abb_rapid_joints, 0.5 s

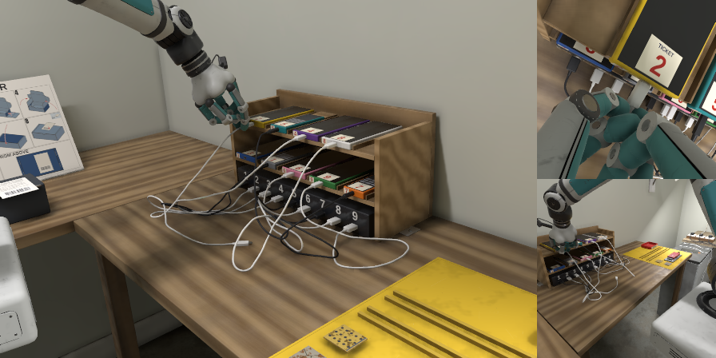R joints -29 21 94 153 -47 -33, 658 234 175, 47 -12 -88, -22 -97 2, 6, tips 0 -9 143, -21 7 90, 6 9 146, 14 3 115, 9 -8 116. Torso joints 549. Base. Camera 165 -793 459, 45 83 -34, 86 -50 -7
MoveAbsJ [-28.7,20.9,93.6,153.1,-46.8,-33.2], vmax, fine, tool0;
g_MoveTo 6.5;
Set_thumb [0.0,-9.2,143.0];
Set_index [-20.6,6.9,90.3];
Set_middle [6.0,8.7,146.4];
Set_ring [13.7,2.6,115.0];
Set_little [8.6,-7.6,116.5];
Set_torso [548.5];
Set_base [0.0,0.0,0.0];

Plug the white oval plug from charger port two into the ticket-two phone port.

g_MoveTo 14.8;
Set_thumb [0.0,-18.8,144.9];
Set_index [-20.1,6.5,92.7];
Set_middle [9.3,12.3,146.1];
Set_ring [12.7,-2.4,110.9];
Set_little [10.7,-2.6,111.4];
